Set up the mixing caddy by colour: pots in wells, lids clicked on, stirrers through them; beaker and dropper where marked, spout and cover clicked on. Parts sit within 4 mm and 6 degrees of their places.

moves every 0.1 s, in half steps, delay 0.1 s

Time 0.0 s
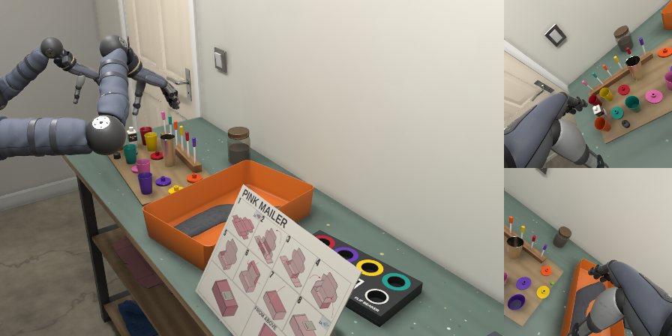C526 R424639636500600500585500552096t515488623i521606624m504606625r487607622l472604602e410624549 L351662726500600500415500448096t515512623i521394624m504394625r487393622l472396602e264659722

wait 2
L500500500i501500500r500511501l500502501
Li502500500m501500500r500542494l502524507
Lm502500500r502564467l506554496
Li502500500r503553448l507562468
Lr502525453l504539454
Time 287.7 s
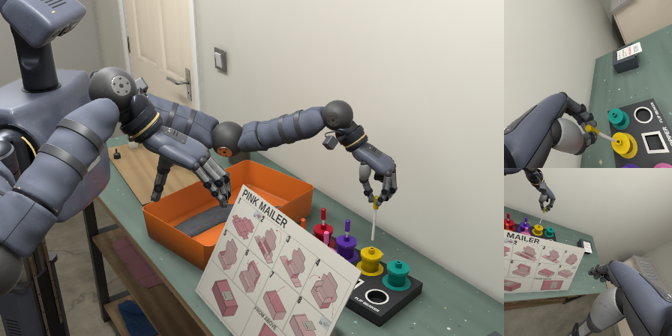C526 R469615458500600500600500499096t515488623i521606624m504606625r487607622l472604602e406610402 L570666539504600499412504547004t515464624i523445626m506445625r490457556l478458551e480644585

L500502500
hold
hold
hold
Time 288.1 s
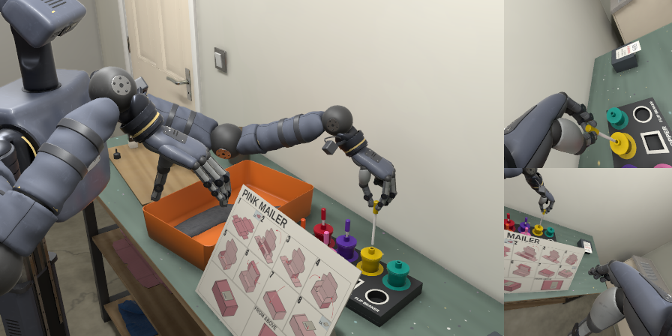C526 R469615458500600500600500499096t515488623i521606624m504606625r487607622l472604602e406610402 L571668539505600498412505547004t515464624i523445626m506445625r490457556l478458551e480645585

hold
L501500503
L501500503
hold
hold
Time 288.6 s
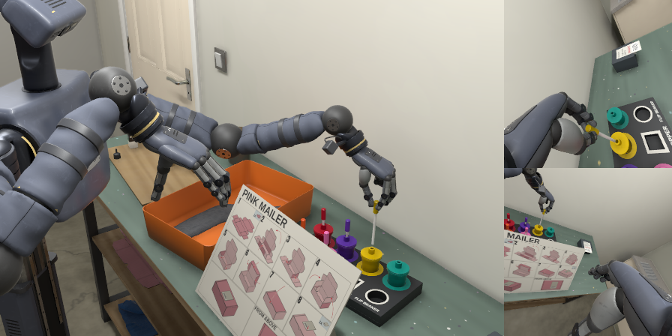C526 R469615458500600500600500499096t515488623i521606624m504606625r487607622l472604602e406610402 L571668540505600498412505547004t515464624i523445626m506445625r490457556l478458551e480645585

L499504502499502502500
L499510502497502501500
L500514500497500501500
L498518499
L498524499
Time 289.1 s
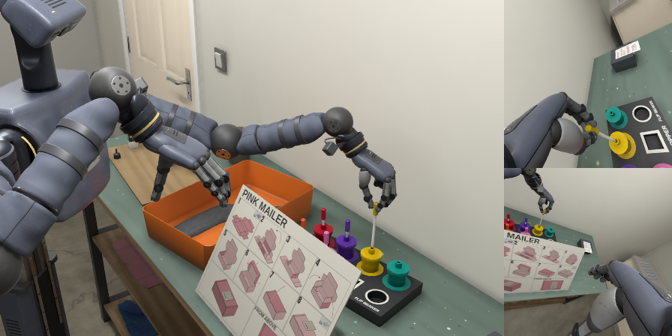C526 R469615458500600500600500499096t515488623i521606624m504606625r487607622l472604602e406610402 L571669540504600497412505547004t515464624i523445626m506445625r490457556l478458551e479646585

L498530499
L500538500
L500546500
L500552500
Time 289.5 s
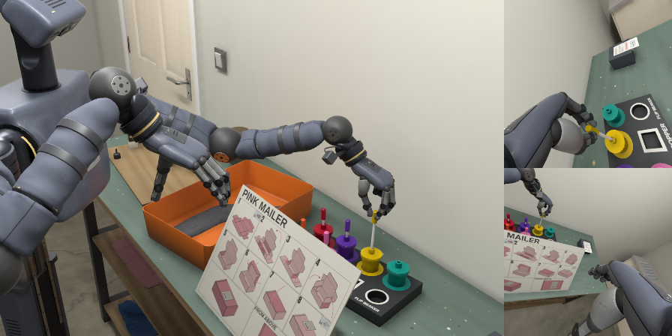C526 R469615458500600500600500499096t515488623i521606624m504606625r487607622l472604602e406610402 L571676540504600497412505547004t515464624i523445626m506445625r490457556l478458551e478648585

L499552502
L499542502
L500530500
L500518500
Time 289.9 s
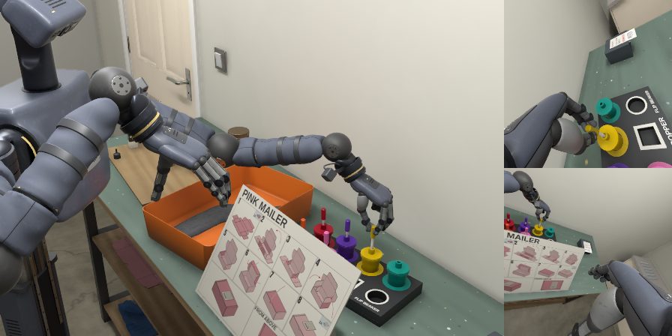C526 R469615458500600500600500499096t515488623i521606624m504606625r487607622l472604602e406610402 L571687540503600497412504547004t515464624i523445626m506445625r490457556l478458551e476652585

L500512500i499507497
hold
hold
hold
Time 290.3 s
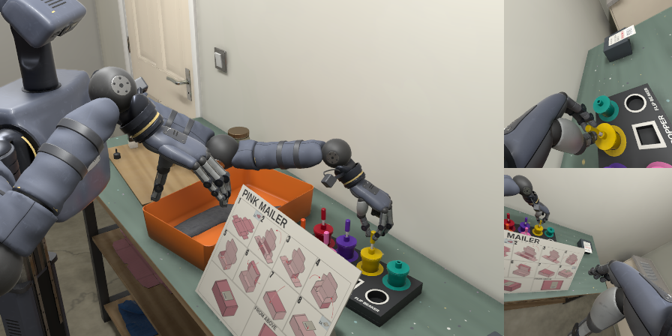C526 R469615458500600500600500499096t515488623i521606624m504606625r487607622l472604602e406610402 L571690540504600497412505547004t515464624i524446625m506445625r490457556l478458551e476653584

Lt501495498i499503499m500502499
L498498499t501500500i499500500m500501500
Lt500501500i500498500m500498500
Lt500502500i500497500m500497500
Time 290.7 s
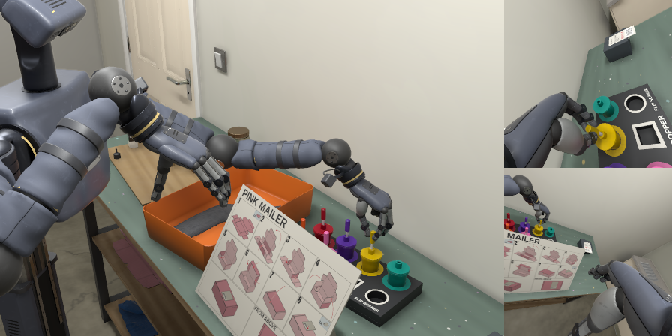C526 R469615458500600500600500499096t515488623i521606624m504606625r487607622l472604602e406610402 L570689539504600497412505547006t515465624i524445625m506444625r490457556l478458551e476653584

Lt500503500i500496500m500496500
Lt500508500i500491500m500491500r500501502l500501501
Lt500506500i500491500m500492500r500500504l500500503
L500498500i500494500r500501504l500501503
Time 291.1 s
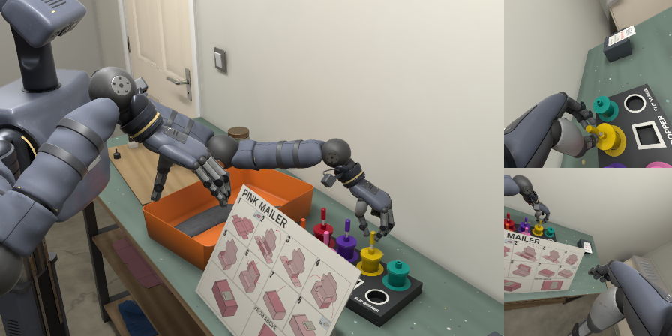C526 R469615458500600500600500499096t515488623i521606624m504606625r487607622l472604602e406610402 L570689539504600497412505547017t515470624i524438625m506437625r490457557l478459552e476653584

L499478502500498500500r500502506l501502506
L498456506500496500500r500502505
L491444531500490500500r500500503l500500503
L480444563500482500500r500500502l500500502
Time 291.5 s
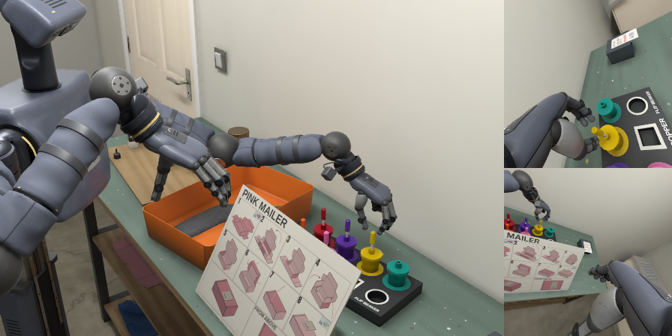C526 R469615458500600500600500499096t515488623i521606624m504606625r487607622l472604602e406610402 L570683540504600497411505545023t515473624i524434625m506434625r490459563l479461558e476652585

L468458584500478500500r500500502
L464476595500476500500
L461490601501474503500l501500501
L461494601501474503500
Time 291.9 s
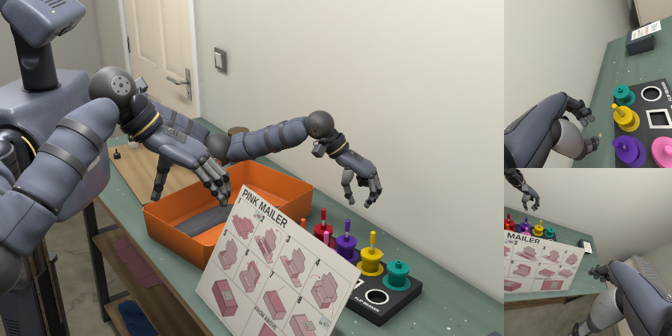C526 R469615459500600500600500499096t515488623i521606624m504606625r487607622l472604602e406610402 L563675559505600498405505529024t515473624i524434625m506434625r490459565l478461559e472657598

L459498600499472502500
L456500598499472502500
L456502598501472503500
L456502598501470503500r500501500
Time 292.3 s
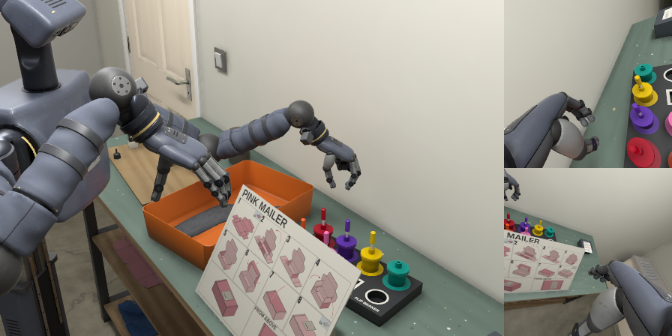C526 R469615458500600500600500499096t515488623i521606624m504606625r487607622l472604602e406610402 L554675581504600498401504509024t515473624i524434625m506434625r490459566l479461560e464663612

L454500598502470501500
L453500595502470501500e454506561
L451500594501470503500e454504556
L450500596499470502500
